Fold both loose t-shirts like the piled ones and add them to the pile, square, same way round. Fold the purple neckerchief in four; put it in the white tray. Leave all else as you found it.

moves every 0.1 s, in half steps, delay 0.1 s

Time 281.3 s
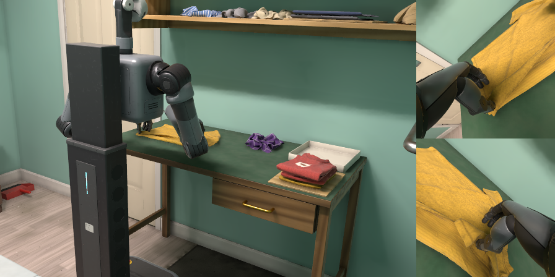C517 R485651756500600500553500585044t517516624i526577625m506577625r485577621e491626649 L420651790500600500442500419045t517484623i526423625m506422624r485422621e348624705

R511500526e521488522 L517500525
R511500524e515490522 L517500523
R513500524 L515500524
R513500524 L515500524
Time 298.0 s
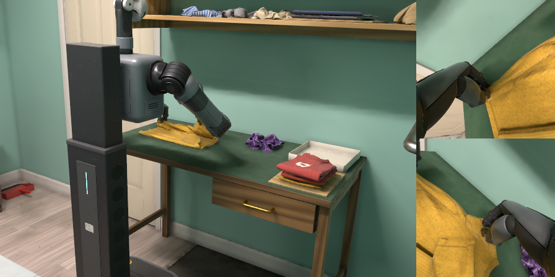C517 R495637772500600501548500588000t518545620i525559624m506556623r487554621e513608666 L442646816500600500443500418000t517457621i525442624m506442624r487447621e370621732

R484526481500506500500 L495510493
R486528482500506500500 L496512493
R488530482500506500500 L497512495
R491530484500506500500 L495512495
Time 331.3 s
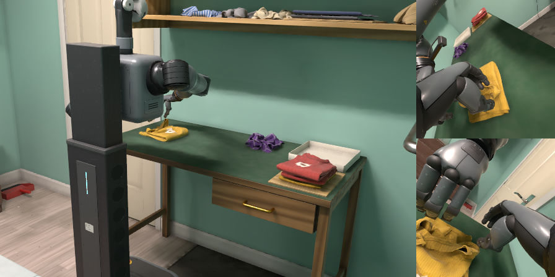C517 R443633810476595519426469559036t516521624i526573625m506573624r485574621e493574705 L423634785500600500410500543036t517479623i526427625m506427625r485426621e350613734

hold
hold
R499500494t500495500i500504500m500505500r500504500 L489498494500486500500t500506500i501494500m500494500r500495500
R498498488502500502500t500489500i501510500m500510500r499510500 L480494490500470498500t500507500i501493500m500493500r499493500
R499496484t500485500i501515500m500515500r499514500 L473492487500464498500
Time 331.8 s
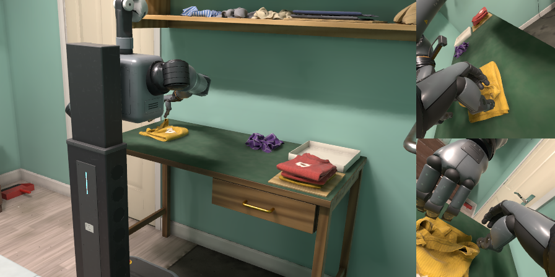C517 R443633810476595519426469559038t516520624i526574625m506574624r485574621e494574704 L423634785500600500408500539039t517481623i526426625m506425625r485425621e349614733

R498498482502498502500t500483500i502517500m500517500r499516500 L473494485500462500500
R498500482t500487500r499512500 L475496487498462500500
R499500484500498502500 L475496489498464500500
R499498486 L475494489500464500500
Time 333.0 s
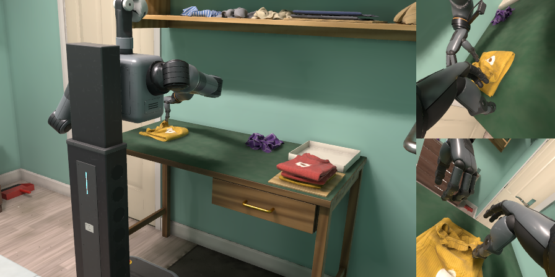C517 R441633800473594520426466558080t516498624i528594625m506595624r483595621e507574698 L408632778501600500408501462050t517486623i527420625m506420625r484420621e340620704

R496500482 L484502491500468500500
R496502482e515490493 L484504491500468500500
R497502484e513488495 L484504493500470500500e538520458
Re507492496 L489502494500482500500e545522469
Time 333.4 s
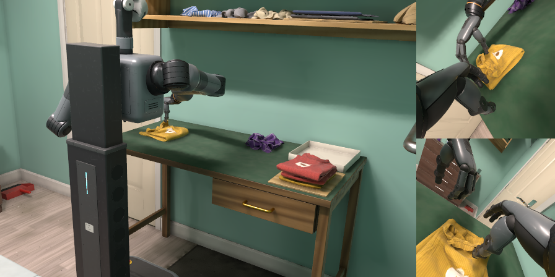C517 R440634796473594521425466557080t516498624i528594625m506595624r483595621e510572697 L405633776501600500420500440050t517486623i527420625m506420625r484420621e341621695

hold
L500500500
R498500500
L500500500
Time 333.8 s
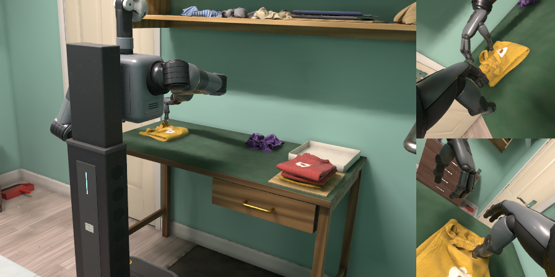C517 R440634795473594520425466557080t516498624i528594625m506595624r483595621e511571696 L403633775501600500425500434050t517486623i527420625m506420625r484420621e346624691

R502498500 L502500500 B500500502
R506500499502502500500 L504500501 B500500504
R508500498 L506500501 B500500508
R508500498500502500500 L508500500500502500500 B500500512
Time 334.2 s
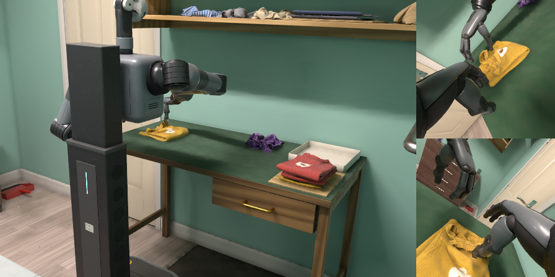C517 R440634795473594521426466558080t516498624i528594625m506595624r483595621e511571697 L403633775501600500425500434050t517486623i527420625m506420625r484420621e346624691

R510500498 L508500500 B500500516
R514500497500502500500 L513500502500504500500 B500500517
R524500495500506500500 L521498502500506500500 B500500519
R533500493500508500500 L529498502500506500500 B500500520
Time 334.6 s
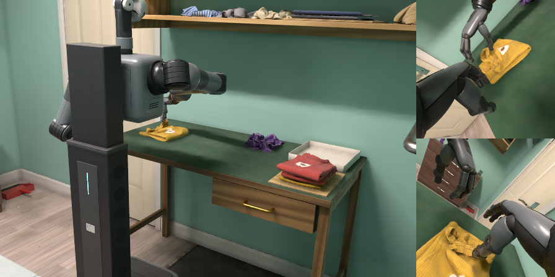C517 R437633795472594520424466555080t516498624i528594625m506595624r483595621e511571699 L400633775500600500426500432050t517486623i527420625m506420625r484420621e345624690

R533500493500506500500 L529500502500506500500 B500501524
R530502498500506500500 L525502505500506500500 B500501525
R528504498500506500500e525486485 L524504507500508500500 B500501525
R534504497498508498500e531482482 L530506508500510498500 B500501523
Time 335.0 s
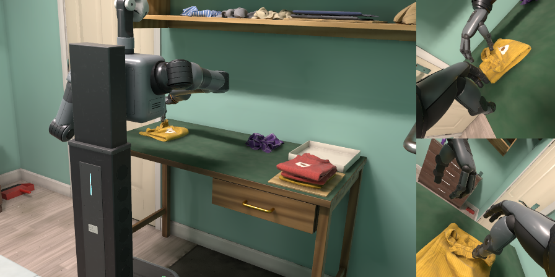C517 R436633795472594521424465555080t516498624i528594625m506595624r483595621e512569703 L400632774500600500427500431050t517486623i527420625m506420625r484420621e344625690

R544500495500510500500e536480478 L538502507500510498500 B499501522
R549502492500510500500e538486474 L544500505500510500500 B499501520
R549502490500510500500e536484476 L542500504500508500500 B500501520
R539502492500508500500e531484480 L534502505500508500500 B500501520
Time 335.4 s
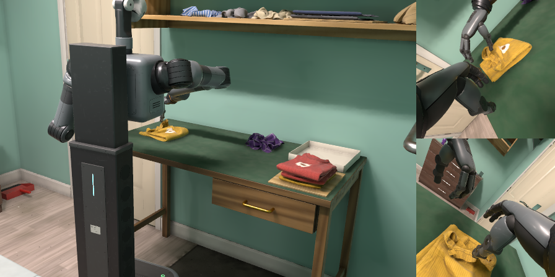C517 R435633796472594520424465555080t516498624i528594625m506595624r483595621e514565706 L399633775500600500427500432050t517486623i527420625m506420625r484420621e343625691

R534502495500508500500 L530504506500508500500 B500501518
R532500496500508500500 L527502505500508500500 B500501515
R533504493498506500500 L527502503500506500500 B500501513
R531502494500506500500 L527502503500506500500 B499501510
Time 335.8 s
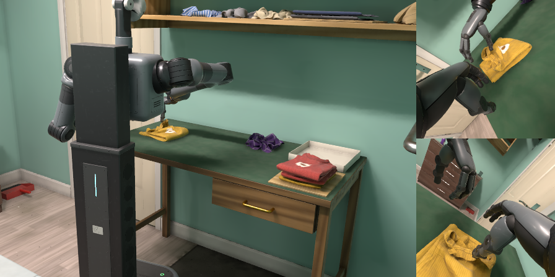C517 R436633796472594521424465555080t516498624i528594625m506595624r483595621e516561709 L399633775500600500427500432050t517486623i527420625m506420625r484420621e343625692

R525502495 L523502502500506498500 B499501508
R516500497500504498500 L515500503500504498500
R509502496 L511502502500502500500
R510502498500502500500 L509502502500502500500
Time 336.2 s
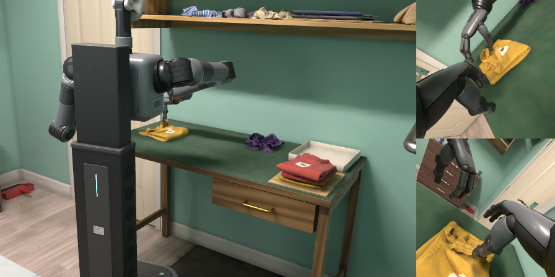C517 R438633795472594521425465556080t516498624i528594625m506595624r483595621e518559709 L402633775500600500426500433050t517486623i527420625m506420625r484420621e343626693

R510504498500502500500 L507502503500502500500
R504500499500502500500 L504502501500502500500
R498500498
L498502500
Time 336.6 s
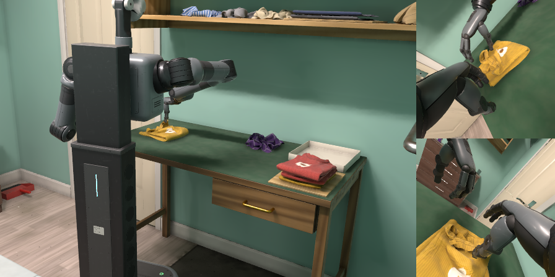C517 R441633795473594521426465557080t516498624i528594625m506595624r483595621e519558708 L403633775500600500425500434050t517486623i527420625m506420625r484420621e344626694

hold
hold
R498510498 B500500500
R495520497
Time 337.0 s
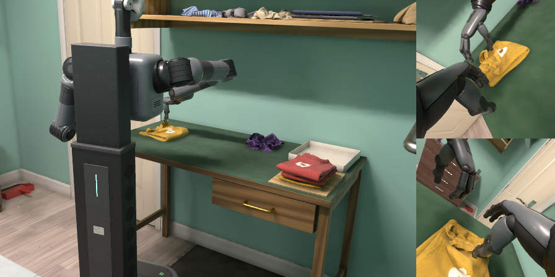C517 R441633795473594521426466557080t516498624i528594625m506595624r483595621e519558708 L404633775500600500425500434050t517486623i527420625m506420625r484420621e344626694

R493524495
R493524497
R494522499
R492522500
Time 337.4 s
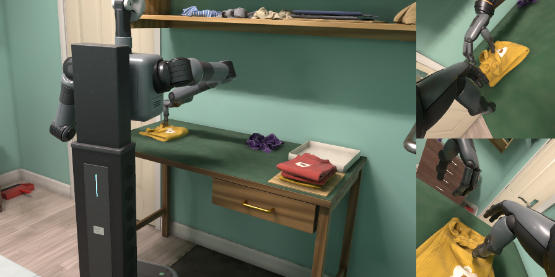C517 R440637794473594521426466557080t516498624i528594625m506595624r483595621e519560709 L404633775500600500425500434050t517486623i527420625m506420625r484420621e344626694

R488520502
R485516505e496520501
R484512509e494524501
R480512512e492524502
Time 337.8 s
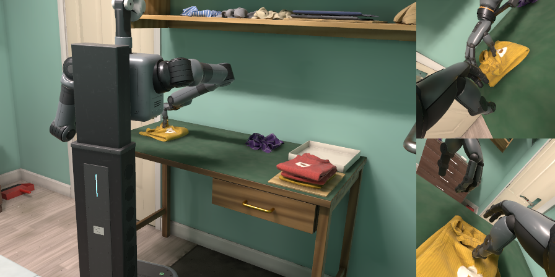C517 R438641795473594521426466557080t516498624i528594625m506595624r483595621e517563710 L404633775500600500425500434050t517486623i527420625m506420625r484420621e344626694

R478508515e489518504
R478508515
R476504515
R474504513
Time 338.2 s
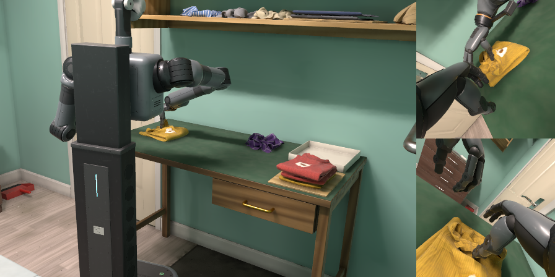C517 R434643798473594521426466557080t516498624i528594625m506595624r483595621e513567711 L404633775500600500425500434050t517486623i527420625m506420625r484420621e344625694

R477502517
R477504517
R477504517
R477504517
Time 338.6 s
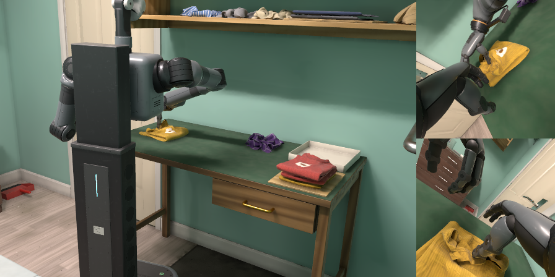C517 R429643801473594521426466557080t516498624i528594625m506595624r483595621e509569714 L404633775500600500425500434050t517486623i527420625m506420625r484420621e344625694

R476504515
R478504515
R485502509
R493502504
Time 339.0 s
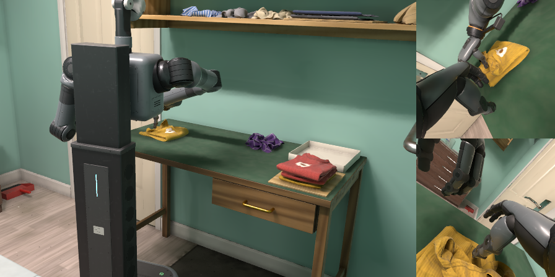C517 R425644804473594521426466557080t516498624i528594625m506595624r483595621e504571716 L404633775500600500425500434050t517486623i527420625m506420625r484420621e344625694

hold
hold
hold
hold
R498502502
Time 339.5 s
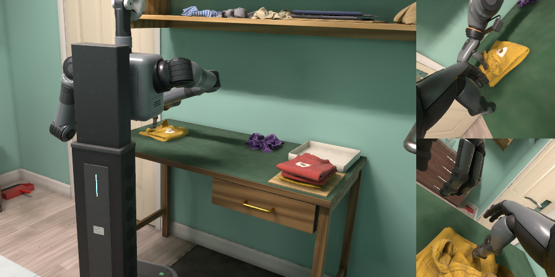C517 R424644804473594521426466557080t516498624i528594625m506595624r483595621e503571716 L404633775500600500425500434050t517486623i527420625m506420625r484420621e344625694

R499504504
hold
hold
hold
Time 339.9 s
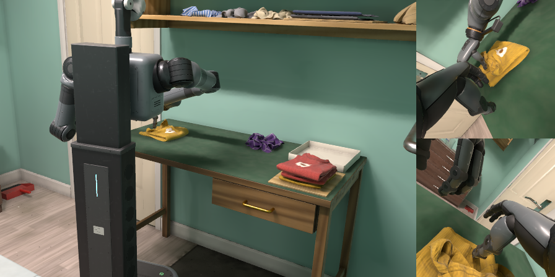C517 R424644805473594521426465557080t516498624i528594625m506595624r483595621e503572716 L404633775500600500425500434050t517486623i527420625m506420625r484420621e344625694

R498496500498500498500i500499500m500499500
R503470505497498495500t501505500i499494500m500494500r501494500
R510444510495496493500t501511500i499488500m500488500r501488500
R516434509494494491500t500511500i499488500m500488500r501488500e518460500
R523442504492494489500t500510500i500495500m500495500r500495500e522460496 L502500502500502500500t500503500i500498500m500498500r500498500
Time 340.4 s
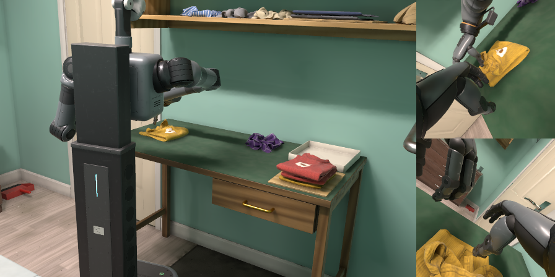C517 R426638806475595519424469557068t517503624i527588625m506589625r484589621e504568717 L404633775500600500425500434050t517486623i527420625m506420625r484420621e344625694

R539458500492496489500t500503500i500496500m500496500r500496500e527472491 L507498503498514502500t500505500i500495500m500495500r500495500
R552476496492496491500t500503500i500498500e533482483 L509498502497528507500t500505500
R565490489494494489500t500501500m500499500 L511498504498534509500
R571496486494494489500t500510499i500494499m500497499 L513496504497534507500
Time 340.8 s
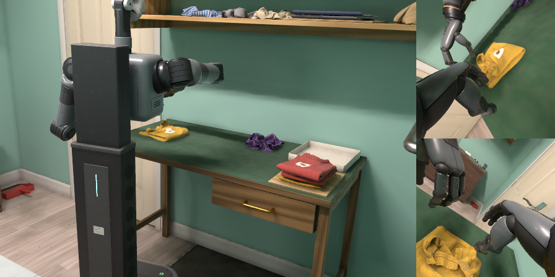C517 R434628805482597513420478556053t517511624i527580625m506581625r484581621e508562716 L405632775498600499418497442058t517490623i527416625m506416625r484416621e343625698

R574500483494494489500t500500499i500499500m500499500 L513496504497534507500
R572500484492494491500t500499500i500501500 L515494501497536507500
R572500484492494489500t500497500e532492477 L515496501497536507500
R573498485494494489500e532486475 L513496504497534507500
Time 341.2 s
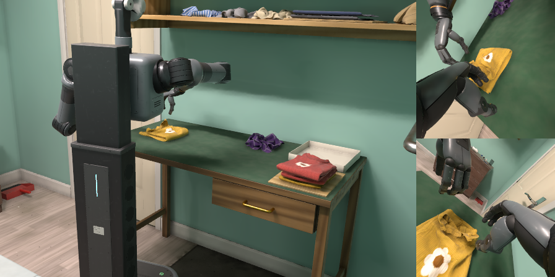C517 R450628802488599508416486553048t517514623i526578625m506580624r484580621e515561711 L408631776492600499407492465060t517491623i527415625m506415625r484415621e343622707

R573500485494494489500e528490478 L513496504498534509500
R572500484492496489500e526492478 L515496503498534509500
R564500485492496489500e521492482 L518498507497534507500e504476550
R555498489494494491500e517494484 L524500509497534507500e499468555
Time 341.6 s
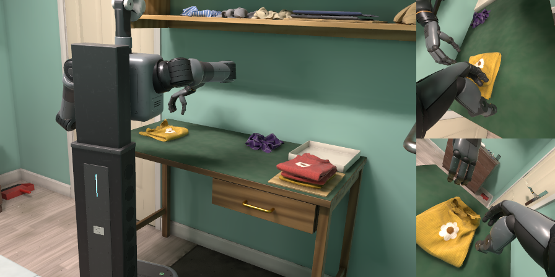C517 R467627798496600503413495550049t517514623i527580625m506580625r484580621e521558707 L411630776485599500402485491060t517491623i527415625m506415625r484415621e344619717

R537500493497496495500 L532502516500532508500e512468559
R524502497 L541506520502530510500
R510502498 L550510525504528509500
L556510527504530509500
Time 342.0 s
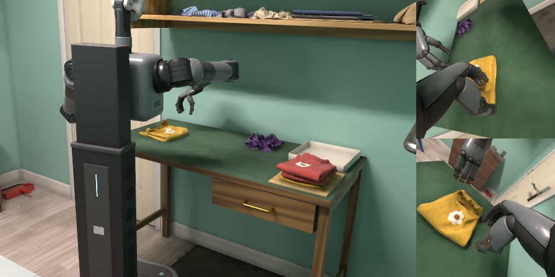C517 R476627796500600500412500547049t517514623i527580625m506580625r484580621e523558705 L418630779479598504403479515060t517491623i527415625m506415625r484415621e346613729

L557510529504530511500
L557510529504530511500
L557512529504530509500
L555510528502528510500
